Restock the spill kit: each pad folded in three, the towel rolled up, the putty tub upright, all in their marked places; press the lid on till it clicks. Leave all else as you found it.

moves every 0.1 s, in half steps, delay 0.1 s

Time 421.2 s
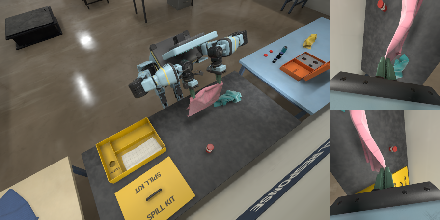C558 R538700396526587458545450426002e452669393 L587702425526587458454549574002e627667500

hold
B500498500
B500496500
L499500498 B500493500
B500489500
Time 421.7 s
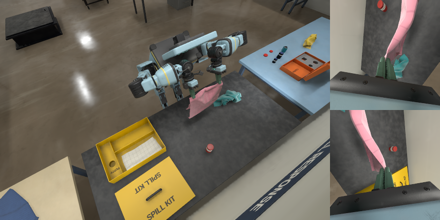C558 R537700395526587458545450426002e451669392 L586702425526587458454549574002e626667499

B500486500
B500483500
B500481500
B500478500
B500475500
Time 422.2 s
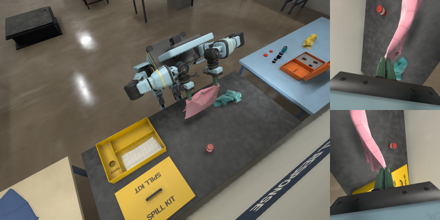C558 R529700390526587458545450426002e442669387 L578702420526587458454549574002e618667494

B500473500
B500471500
B500469499
B500467499
B500465500
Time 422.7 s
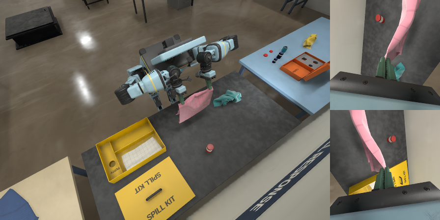C558 R516700382526587458545450426002e428669379 L565702412526587458454549574002e604667485

B500463500
B500463500
B500462500
B500462500
B500461500
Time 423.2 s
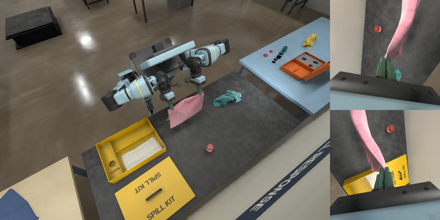C558 R498700372526587458545450426002e411669368 L547702401526587458454549574002e586667475

B500461500
B500461500
B500461499
B500462499
B500463500
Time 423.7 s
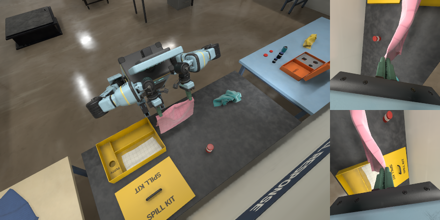C558 R480700361526587458545450426002e392669357 L529702390526587458454549574002e568667463

B500465500
B500466500
B500467500
B500469500
B500471500
